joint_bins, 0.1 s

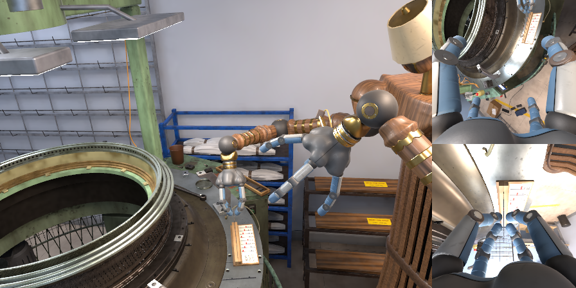R joints 58 72 -82 104 92 -80 -82, 688 -199 110, 6 47 -88, -59 73 34, 19, tips 0 -19 179, 19 0 179, 0 20 179, -19 0 179. L joints 68 92 -45 119 -75 88 -78, 602 256 510, 48 -43 -76, -70 -71 -4, 195, tips 0 110 179, 110 0 179, 0 -110 179, -110 0 179. Torso joints 541. Camera 906 1032 996, -12 -90 -41, -98 17 -7

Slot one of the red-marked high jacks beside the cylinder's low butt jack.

128 127 127 128 127 128 128 13 128 128 128 127 128 128 128 128 128 128 128 128 128 128 128 128 128 128 128 255 128 128 128 128 128 128 128 128 128 128 128 128 128
